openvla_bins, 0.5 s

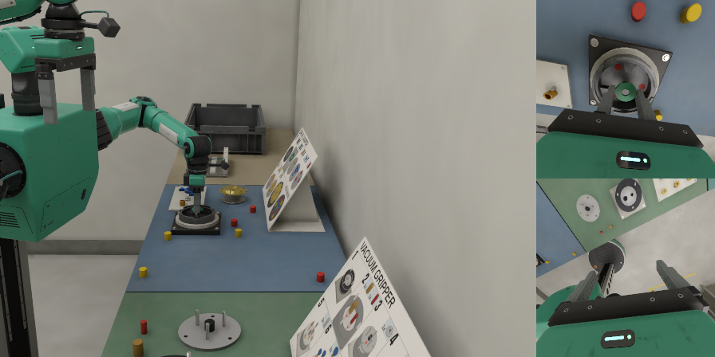R -340 -118 951, -3 95 31, -21 30 -93, 110. L -237 94 1849, -5 95 31, 7 31 -95, 38. Base. Camera 743, 3 -95 -31

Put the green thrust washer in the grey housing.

128 128 128 128 128 128 255 128 148 136 128 128 128 1 128 128 128
